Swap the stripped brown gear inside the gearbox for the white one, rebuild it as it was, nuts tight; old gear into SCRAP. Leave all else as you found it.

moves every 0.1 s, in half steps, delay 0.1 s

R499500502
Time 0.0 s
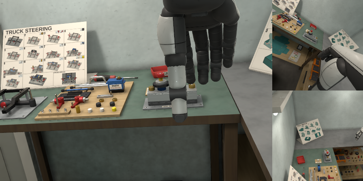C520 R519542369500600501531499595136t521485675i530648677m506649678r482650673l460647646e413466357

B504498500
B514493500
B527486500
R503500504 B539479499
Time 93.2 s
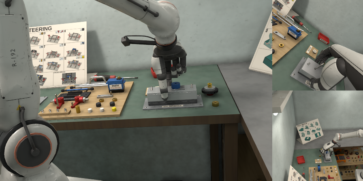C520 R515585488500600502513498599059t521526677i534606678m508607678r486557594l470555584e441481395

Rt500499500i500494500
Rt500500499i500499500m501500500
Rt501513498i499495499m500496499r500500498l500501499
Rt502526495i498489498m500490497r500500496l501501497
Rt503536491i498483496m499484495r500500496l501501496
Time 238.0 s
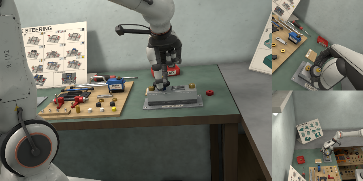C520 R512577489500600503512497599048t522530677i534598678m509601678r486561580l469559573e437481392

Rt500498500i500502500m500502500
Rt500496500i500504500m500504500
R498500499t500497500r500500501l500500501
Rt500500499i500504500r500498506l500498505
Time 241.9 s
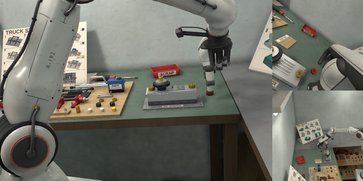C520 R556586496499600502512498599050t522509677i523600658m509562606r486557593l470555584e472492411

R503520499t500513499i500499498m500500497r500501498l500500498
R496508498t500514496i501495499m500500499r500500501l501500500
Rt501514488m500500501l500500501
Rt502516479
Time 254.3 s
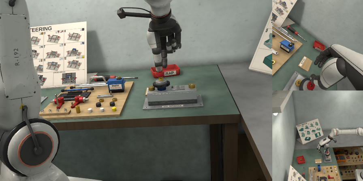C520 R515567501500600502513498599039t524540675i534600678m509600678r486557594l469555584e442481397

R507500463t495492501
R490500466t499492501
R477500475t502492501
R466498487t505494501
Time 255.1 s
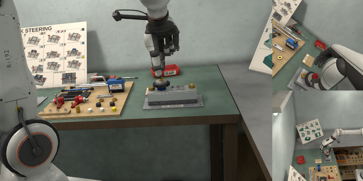C520 R511567494501600503512497599053t519525677i534600678m509600678r486557594l469555584e436481392

R510498532t502509499
R524498523t499509499
R533498510t496508499
R538498497t493505499
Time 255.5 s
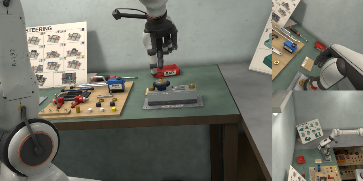C520 R511567500500600502513498599047t529531677i534600678m509600678r486557594l469555584e440481395

R534498481t491500500
R523500472t491495500
R509502464t491491501
R491500464t494486502
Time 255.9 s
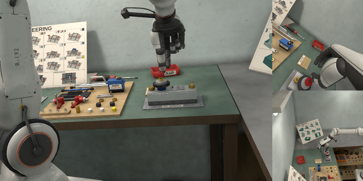C520 R517567499500600503513497599033t523546674i534600678m509600678r486557594l469555584e442481397

R476500472t499486502
R467500485t502488502
R463502502t505493501
R468500515t507498501
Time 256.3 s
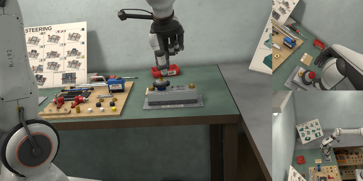C520 R514567493500600503512497599050t514529676i534600678m509600678r486557594l469555584e438481393

R480500526t507503500
R493498532t505506500
R510498530t502509500
R524498523t499510499
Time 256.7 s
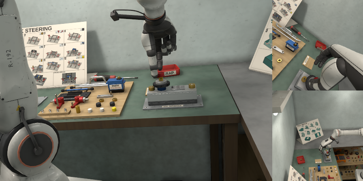C520 R509567498500600502513498599055t524523677i534600678m509600678r486557594l469555584e438481393

R535500511t496510499
R540500496t493507499
R537500481
R524500470t490496500
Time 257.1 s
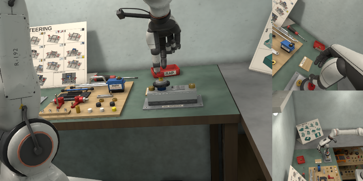C520 R514567501500600502513498599039t528540676i534600678m509600678r486557594l469555584e442481397

R507500463t492492501
R491500464t495488502
R476500472t500488502
R467500485t503489501
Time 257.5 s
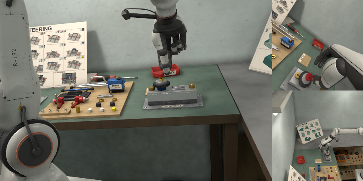C520 R517567495500600503512497599040t515539675i534600678m509600678r486557594l469555584e441481395

R463500502t506493501
R468500515t508499501
R478500525t508503500
R493500532t506507500
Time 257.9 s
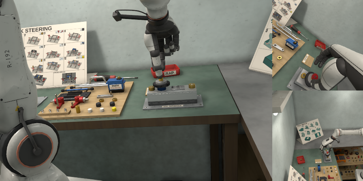C520 R511567494501600503512497599055t518524677i534600678m509600678r486557594l469555584e437481392

R509500531t503510499
R524500523t500511499
R533498510t497509499
R538498497t493506499
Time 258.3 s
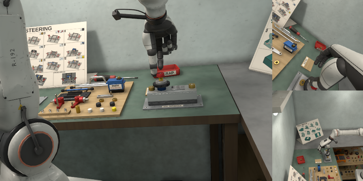C520 R510567500500600502513498599050t527529677i534600678m509600678r486557594l469555584e440481395

R537500481
R524500470t491497500
R507500463t492492501
R491500464t495487502
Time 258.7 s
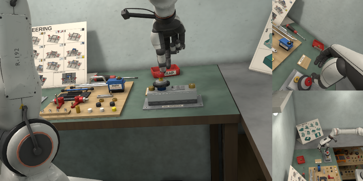C520 R517567498500600503513497599034t522545674i534600678m509600678r486557594l469555584e442481397

R476500472t499487502
R468502484t503488502
R466502496t506492502
R470502507t508498501
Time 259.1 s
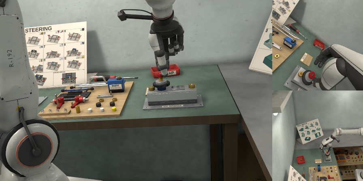C520 R514567493501600503512497599049t514530676i534600678m509600678r486557594l469555584e438481393

R477502515t506502500
R481498515t504504500
R486498493t502505500
R492498471t500504500
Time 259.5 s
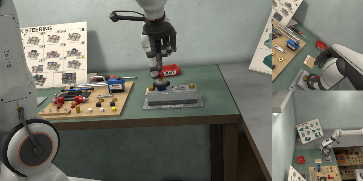C520 R508568495500600502512498599051t522528677i534600678m509600678r486557594l469555584e436481392

R507496470t499503499
R520494479
R526496484
R522496487t499500500
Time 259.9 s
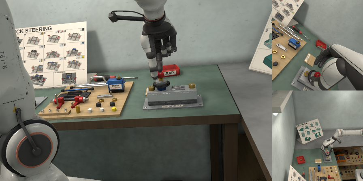C520 R509567490501600503512497599046t522533676i534600678m509600678r486557594l469555584e434481389

hold
R502498496
hold
hold
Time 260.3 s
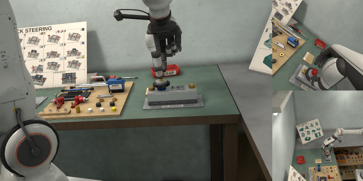C520 R512567489500600503512497599046t521533676i534600678m509600678r486557594l469555584e435481390

hold
R498500499500498500500m500499500
R498500499500482500500t500504500i500495500m500495500
R501500498500462500500
R503500499500446500500t500504500i500495500m500496500
R501500498499438502500i500499500m500499500r500500499
